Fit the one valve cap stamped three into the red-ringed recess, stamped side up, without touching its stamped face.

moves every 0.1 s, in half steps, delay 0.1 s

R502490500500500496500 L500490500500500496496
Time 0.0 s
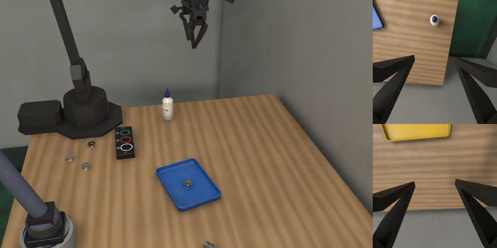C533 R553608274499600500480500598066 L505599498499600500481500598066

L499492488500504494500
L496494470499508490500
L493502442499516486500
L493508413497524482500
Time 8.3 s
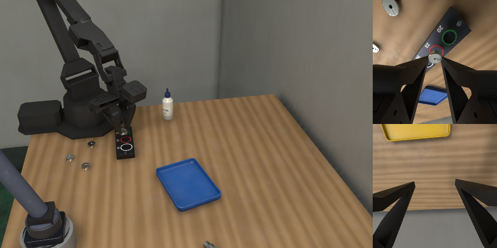C533 R553608274499600500480500598066 L460645456516598489571497570021

L504510500500500500500
L506518502
L506522502
L504522502
hold
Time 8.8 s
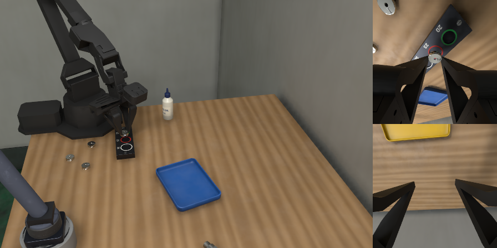C533 R553608274499600500480500598066 L460647456516598488571496570021

L500512500
hold
hold
hold
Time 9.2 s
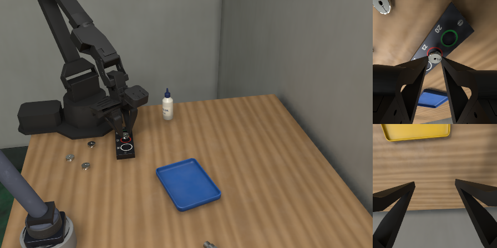C533 R553608274499600500480500598066 L461648456516598488571496570021

hold
L500502500
L502500498500500500500
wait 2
L500506498502500502500
L498514498
L498514498504502502500
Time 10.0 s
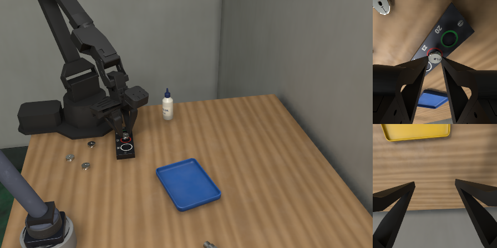C533 R553608274499600500480500598066 L460649456516598489571497570021

L500512498502502502500
L502508498
L504506496498500500500
L506502494494498494500
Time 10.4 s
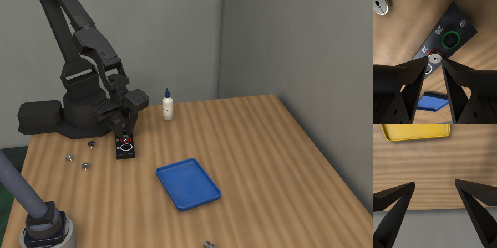C533 R553608274499600500480500598066 L460650456515598490572496570021

L504498494491498489500
L502498498487500485500
L500494498483502483500
hold
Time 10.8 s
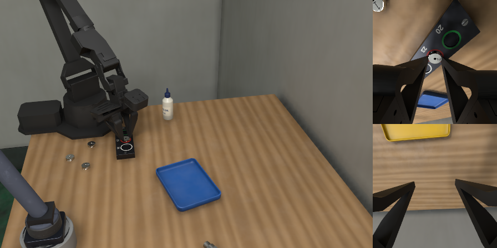C533 R553608274499600500480500598066 L461651456519597486571496570021

hold
hold
hold
L504490496496500496513
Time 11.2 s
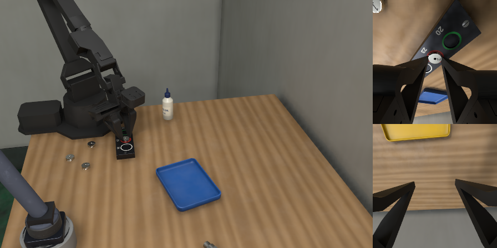C533 R553608274499600500480500598066 L461651456522596483571496570021

L506486494
L506484492
L508482492
L509476490
